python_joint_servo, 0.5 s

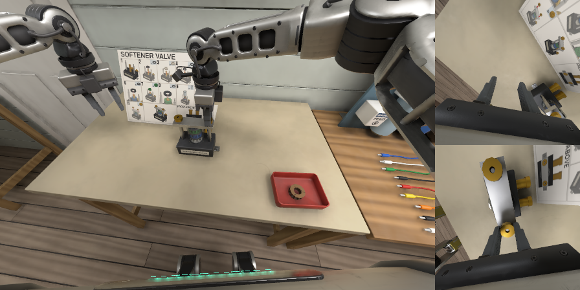R joints 105 4 -113 70 -68 76 159, 495 9 158, 0 0 -100, 99 -15 0, 27. L joints 101 50 -99 79 -83 91 -124, 517 317 195, 0 0 -100, 46 -89 0, 46. Torso joints 426. Base. Head -3 50. Camera 117 -4 475, 64 -3 -77, -5 -100 0
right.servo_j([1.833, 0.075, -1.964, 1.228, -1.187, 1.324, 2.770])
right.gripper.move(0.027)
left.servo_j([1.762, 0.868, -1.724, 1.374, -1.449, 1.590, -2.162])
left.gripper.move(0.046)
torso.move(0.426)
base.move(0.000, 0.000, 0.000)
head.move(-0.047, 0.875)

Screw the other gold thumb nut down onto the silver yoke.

right.servo_j([1.829, 0.076, -1.958, 1.227, -1.193, 1.328, 2.720])
right.gripper.move(0.038)
